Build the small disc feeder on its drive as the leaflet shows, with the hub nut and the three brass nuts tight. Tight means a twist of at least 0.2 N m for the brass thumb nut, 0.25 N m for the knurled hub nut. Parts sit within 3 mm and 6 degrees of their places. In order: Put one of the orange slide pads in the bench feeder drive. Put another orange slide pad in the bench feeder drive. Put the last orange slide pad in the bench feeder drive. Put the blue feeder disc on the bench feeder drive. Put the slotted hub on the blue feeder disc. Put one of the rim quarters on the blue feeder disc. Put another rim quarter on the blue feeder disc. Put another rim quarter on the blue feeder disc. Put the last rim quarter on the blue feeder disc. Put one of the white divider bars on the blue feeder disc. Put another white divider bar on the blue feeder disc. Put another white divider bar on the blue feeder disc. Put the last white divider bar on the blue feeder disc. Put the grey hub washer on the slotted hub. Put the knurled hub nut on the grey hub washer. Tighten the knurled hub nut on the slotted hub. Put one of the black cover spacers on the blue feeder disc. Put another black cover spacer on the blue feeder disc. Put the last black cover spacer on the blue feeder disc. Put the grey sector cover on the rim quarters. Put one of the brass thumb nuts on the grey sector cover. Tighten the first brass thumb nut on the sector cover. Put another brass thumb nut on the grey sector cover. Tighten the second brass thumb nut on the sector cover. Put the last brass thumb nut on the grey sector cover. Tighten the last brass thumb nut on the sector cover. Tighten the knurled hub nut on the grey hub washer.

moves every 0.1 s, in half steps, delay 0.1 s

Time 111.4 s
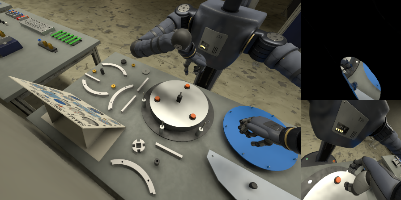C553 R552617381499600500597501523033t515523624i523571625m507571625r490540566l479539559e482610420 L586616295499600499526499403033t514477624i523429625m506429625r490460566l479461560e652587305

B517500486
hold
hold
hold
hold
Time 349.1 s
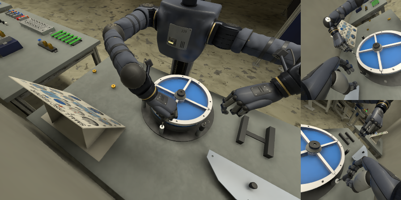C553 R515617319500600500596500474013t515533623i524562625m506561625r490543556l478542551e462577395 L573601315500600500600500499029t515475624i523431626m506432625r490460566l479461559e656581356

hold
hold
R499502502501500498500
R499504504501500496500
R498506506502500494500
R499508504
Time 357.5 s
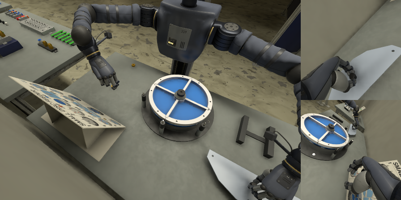C553 R456618363500600500569501428029t515525624i524569625m506569626r490540566l479539559e417578454 L598647262500600499571501571013t515467624i524439625m506439625r490460561l479461555e649589350

hold
L500494500r500499497l500499498
L499468502
L497438503e506482502
L488412511t502481493i498511496r499499499l500499499e504476501
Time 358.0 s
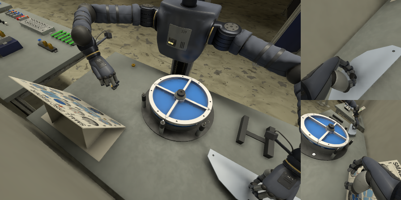C553 R456618362500600501569501428029t515525624i524569625m506569626r490540566l479539559e417578454 L597640263500600500571501571013t515467624i524439625m506439625r490459557l479460552e650587350

L478398520t502480493i498512496m499509496e504478506
L462404536t502479492r499499499l500499499e506480506
L449420548r500498499
L435442560
L427460570
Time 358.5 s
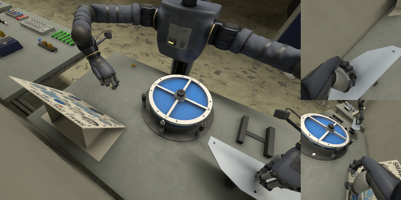C553 R456618363500600500569501428029t515525624i524569625m506569626r490540566l479539559e417578454 L588619271500600499571501571013t514467624i523439625m505439625r490457556l478458551e652582352

L421478574
L419490575
L419496575
L419498575
L419498575e477488481
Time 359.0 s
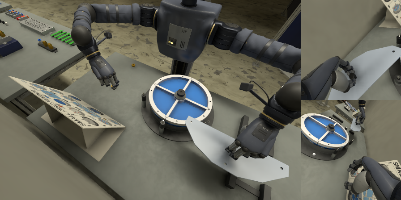C553 R456618363500600501569501428029t515525624i524569625m506569626r490540566l479539559e417578454 L567615291500600499570501571013t514467624i523439625m505439625r490457556l478458551e650582350

L419498575502500501500
L421498576
L421500576
L419498575
L419498575e438480464
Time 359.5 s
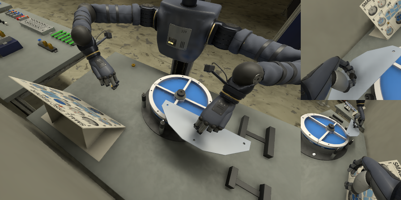C553 R456618363500600500569501428029t515525624i524569625m506569626r490540566l479539559e417578454 L544615311500600500570500571013t514467624i523439625m505439625r490457556l478458551e639579342

L419500575
L422500572
L437508561
L455516544
L477520524
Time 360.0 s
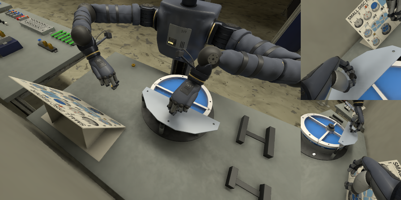C553 R456618363500600500569501428029t515525624i524569625m506569626r490540566l479539559e417578454 L525617329500600500571500571013t515467624i524439625m505439625r490457556l478458551e621576334

L493518508
L499510502
hold
hold
L500498500
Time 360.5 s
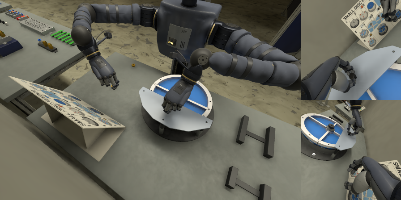C553 R456618363500600500569500428029t515525624i524569625m506569626r490540566l479539559e417578454 L523620331500600500571500571013t514467624i524439625m505439625r490457556l478458551e620577333

hold
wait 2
L500500500497498501500
L502502501497496503500
L501504503497498503500
L501506503
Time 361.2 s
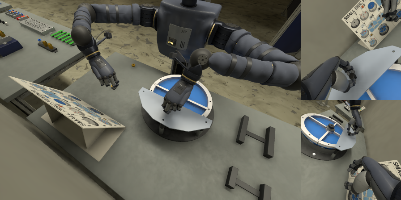C553 R456618363500600500569500428029t515525624i524569625m506569626r490540566l479539559e417578454 L523621331498600498569502572013t514467624i523439625m505439625r490457556l478458551e620578333

L502506501
L500506500
L500506500
L500508500e502494501
L500508500e502494501
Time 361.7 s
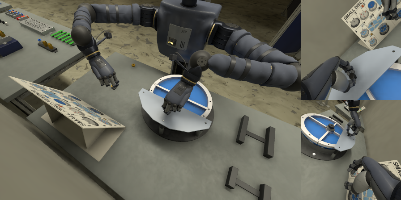C553 R456618363500600500569501428029t515525624i524569625m506569626r490540566l479539559e417578454 L523623331498600498569503572013t514467624i523439625m505439625r490457556l478458551e621578333

L500508500e500502500
L500508500
L500508500
L502510501
L502510501
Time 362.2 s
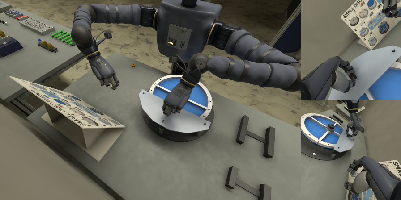C553 R456618363500600500569500428029t515525624i524569625m506569626r490540566l479539559e417578454 L523625331498600498570503572013t514467624i523439625m505439625r490457556l478458551e621579333

L500510500t503480493i498513496m500510496
L500512500
L500500500500500500500
hold
hold
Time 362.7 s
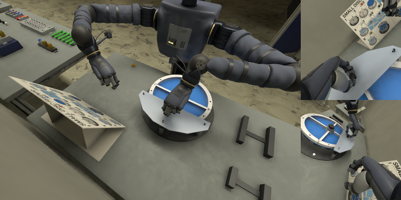C553 R456618363500600500569500428029t515525624i524569625m506569626r490540566l479539559e417578454 L523626331497600497569504572013t515467624i524439626m505439625r490457556l478458551e621579333

hold
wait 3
L499504502
L499508504
L499510504
hold
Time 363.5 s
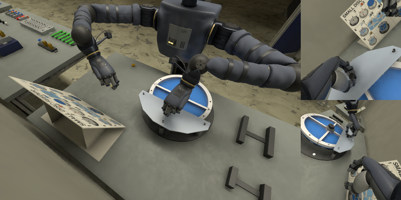C553 R456618363500600500569500428029t515525624i524569625m506569626r490540566l479539559e417578454 L523626331497600497569504572013t514467624i524439626m505439625r490457556l478458551e621579333

L497510501
L499510497
L501510498
L503510497
L504510499
L503510503
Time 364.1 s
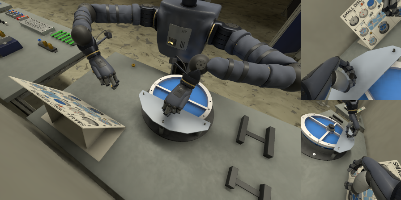C553 R456618363500600500569500428029t515525624i524569625m506569626r490540566l479539559e417578454 L523626331497600497570504572013t515467624i524439626m505439625r490457556l478458551e621580333

hold
L499510502
hold
hold
L500510500
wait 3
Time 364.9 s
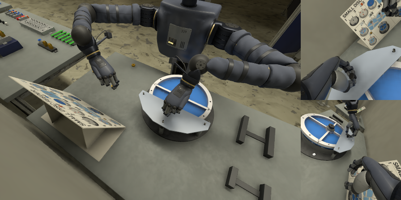C553 R456618363500600500569500428029t515525624i524569625m506569626r490540566l479539559e417578454 L523626331497600497569504572013t514467624i524439626m505439625r490457556l478458551e621580333

hold
L498510499500498500500
hold
L499510497
L501510498
L504510499
L504510501
L503510503
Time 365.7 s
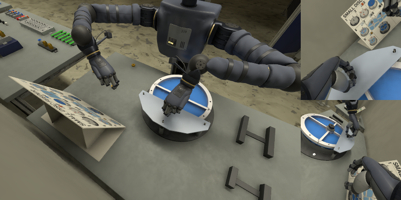C553 R456618363500600500569500428029t515525624i524569625m506569626r490540566l479539559e417578454 L523626331497600497569505572013t515467624i524439626m505440625r490457556l478458551e621580333

L501510504
L499510504
L497510501
L500512500
hold
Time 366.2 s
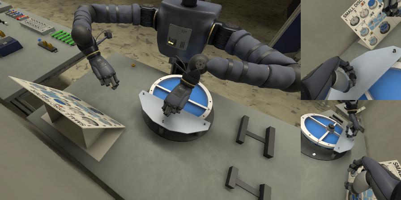C553 R456618363500600500569500428029t515525624i524569625m506569626r490540566l479539559e417578454 L523626331497600497569505573013t514467624i524439626m505439625r490457556l478458551e621580333

hold
hold
L499500497500500500500
hold
hold
L500498500
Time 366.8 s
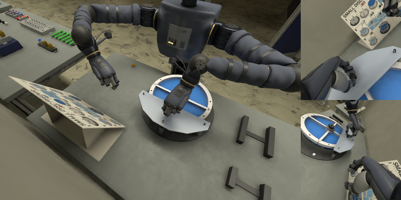C553 R456618363500600500569501428029t515525624i524569625m506569626r490540566l479539559e417578454 L523626331497600497569504573013t515468624i524440626m505440625r490457556l478458551e621580333

hold
L500498500t503481494m500508497
L500502500t501491497i499505498m500504498
L502508501500502500500t500501500i500499500m500499500
L501508503t500502500i500498500m500498500
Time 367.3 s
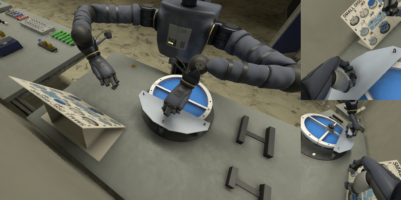C553 R456618363500600500569500428029t515525624i524569625m506569626r490540566l479539559e417578454 L523627331497600497569505572014t514468624i524439626m505439625r490457556l478458551e621580333

L501506503501500498500t500503500i500497500m500497500
L500506500t500504500i500497500m500496500
Lt500506500i500492500m500493500r500501502l500501501
Li500494500r500502506l501502505
Lm501497500r500501504l500501504
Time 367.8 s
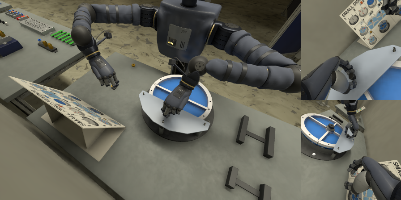C553 R456618363500600500569500428029t515525624i524569625m506569626r490540566l479539559e417578454 L523628331497600497569504572029t514475624i524430626m505431625r490458558l478460553e621581333

Lt501501500r500503504l500501503
R489492513500496500500 L500480500r500502504l500500502
R476484534500490500500 L502452501500498500500
R458484560500484500500 L511426500500496500500l501500502
R445492578500480500500t500498500i500502501m500502500 L521410495503492499500r500500502
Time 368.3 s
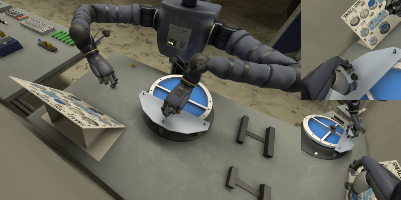C553 R451616369500600500574500433029t515525624i524569625m506569626r490540566l479539559e416579460 L524619331497600497568504573031t515476624i524430626m506430625r490460564l478460557e621577333

R441498585500478500500t500497500i500504501m500504500 L541414487503490499500l500500502e532462517
R439500585500476500500t500497500i500503500 L562428481503490499500l500500502
R441500585502476501500e503506565 L581448475501490498500r500499501
R441500585503476499500e505504559 L590466472501490498500
R439500585503478499500e507504553 L595482472503490499500
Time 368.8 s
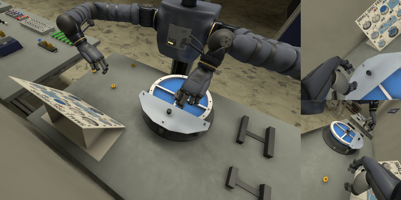C553 R436615390499600500586500448036t515522624i524572625m506573626r490540566l479539559e416582478 L539602326498600498562502579031t515476624i524430626m506430625r490460566l478461559e636572341

R439502585500478500500e508504549 L595492470503490499500
R439504585500476500500 L596500468501490498500
R439506585502476501500 L596500468501490498500
R439516583502478501500 L585500475503492499500
R441530579502478501500 L566500481503494499500
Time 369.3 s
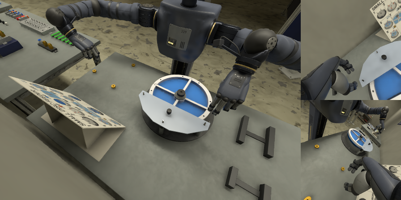C553 R419616412500600499595500467036t515521624i524572625m506573626r490540566l479539559e418583491 L565601318499600500554501584031t515476624i524430626m506430625r490460566l478461559e655579355

R446552570502476501500 L543502485501496498500
R454572560502476501500 L524502491501496498500
R465586545502478501500 L513500494
R476592532502478501500
R486584521502480501500
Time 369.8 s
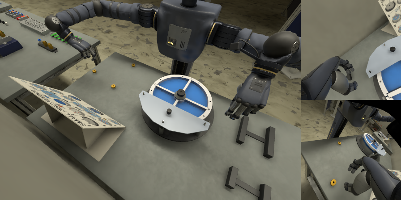C553 R407637429500600500600500490036t515521624i524572625m506573626r490540566l479539559e419587495 L574601316500600501551500586031t515476624i524430626m506430625r490460566l478461559e658581359

R494568511500484500500
R499548504500490500500
R500528500500494500500
R500514500
hold
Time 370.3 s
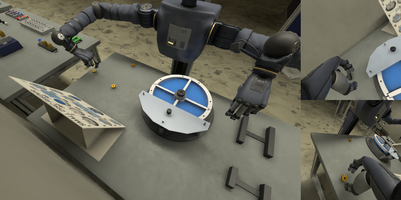C553 R406648431500600500600500499036t515521624i524572625m506573626r490540566l479539559e419589493 L573601316500600501551500586031t515476624i524430626m506430625r490460566l478461559e658581359

hold
R501512498499500502500e498494499
R501526498499498502500
R501532498
R502532501
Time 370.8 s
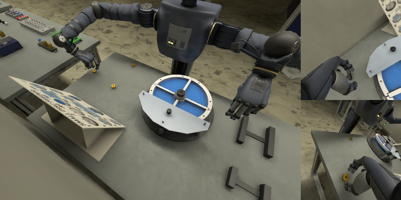C553 R406653430500600500600500500036t515521624i524572625m506573626r490540566l479539559e418589492 L574601316500600500551500586031t515476624i524430626m506430625r490460566l478461559e658581359

R502526501
R500518500t500505500i500496500m500495500
R500508500t500512500i500488500m500488500
Rt500506499i500498500m500497499
R500500500t500502500i500498500m500497500
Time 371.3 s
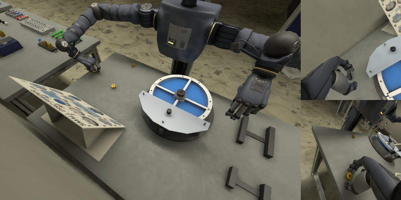C553 R406657430500600500600500500022t515528625i524565626m506565626r490540566l479539559e418590492 L573601316500600501551500586031t515476624i524430626m506430625r490460566l478461559e658581359

Rt500504499i500496499m500496499
Rt501512497i499491498m500491498r500501498l500500498
Rt502520494i498489497m500489496r500500497
Rt502522493r500500497l501500497
Ri499490497r500500497
